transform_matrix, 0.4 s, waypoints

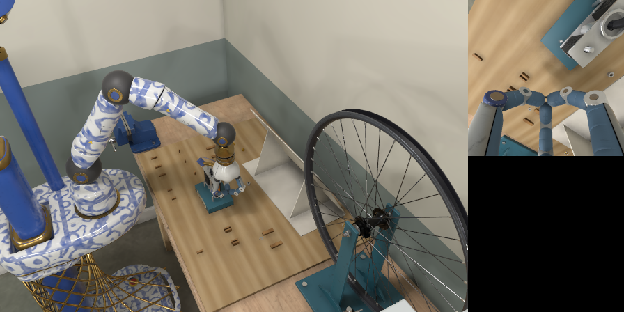R 473 -211 138, 0 -1 -100, 97 24 0, 6, tips 0 -11 133, 9 5 133, -10 5 133. Base. Camera 127 -1099 1140, 29 69 -66, 90 -42 -4
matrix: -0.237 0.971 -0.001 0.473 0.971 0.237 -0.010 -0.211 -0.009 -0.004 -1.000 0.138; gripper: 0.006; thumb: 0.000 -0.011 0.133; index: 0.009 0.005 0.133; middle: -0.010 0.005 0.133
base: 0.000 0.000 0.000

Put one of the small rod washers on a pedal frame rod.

matrix: -0.262 0.965 -0.005 0.464 0.965 0.262 0.000 -0.080 0.002 -0.005 -1.000 0.177; gripper: 0.000; thumb: 0.000 -0.008 0.130; index: 0.004 0.002 0.129; middle: -0.005 0.003 0.130
